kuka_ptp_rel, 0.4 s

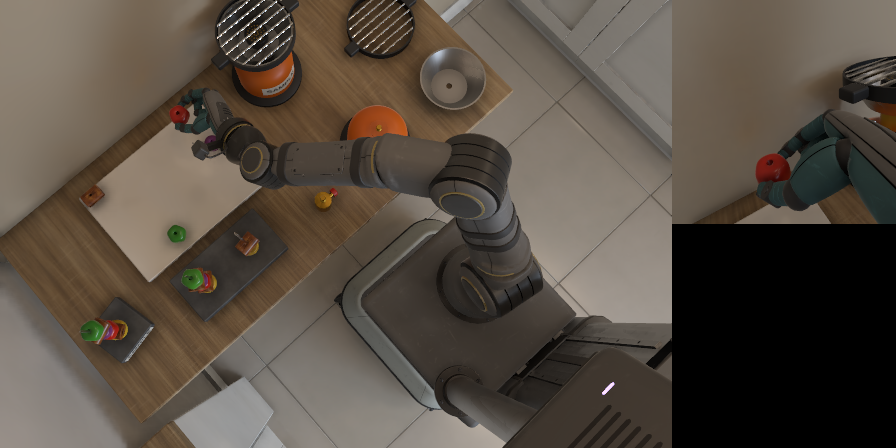R joints 9 27 40 104 66 -33 0, 612 211 130, 58 59 -56, 71 -70 0, 15, tips 13 18 104, 13 54 105, 5 38 53. Torso joints 529. Base. Camera 182 243 1084, 12 -11 -99, -66 -75 0

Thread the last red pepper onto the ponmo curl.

PTP_REL {A1 4.40, A2 -11.57, A3 -1.95, A4 2.65, A5 3.90, A6 22.65, A7 -7.16}
GRIP(0.1)
